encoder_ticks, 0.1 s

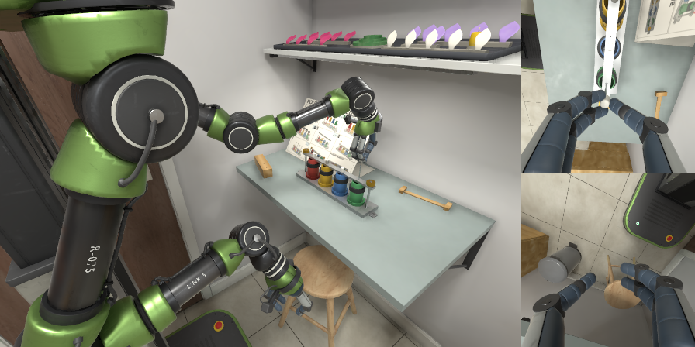R joints -8 -39 133 -41 -76 -105, 272 -272 860, 10 -3 -99, -47 88 -8, 34, tips 0 -26 146, 12 25 146, -12 25 147. L joints -30 52 58 -19 -74 -152, 726 -103 1067, 1 0 -100, 100 -1 1, 1, tips 0 9 145, 12 -12 146, -12 -6 146. Torso joints 665. Base. Camera 51 -568 1484, 43 74 -52, 84 -54 -8
1955,1602,3560,1580,1187,857,34,0,-26,146,12,25,146,-12,25,147,1712,2645,2703,1827,1208,324,1,0,9,145,12,-12,146,-12,-6,146,665,0,0,2048

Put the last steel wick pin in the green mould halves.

1955,1602,3560,1580,1188,857,34,0,-26,146,12,26,146,-12,25,147,1714,2633,2657,1823,1258,341,0,0,2,142,12,-1,142,-12,-4,145,665,0,0,2048
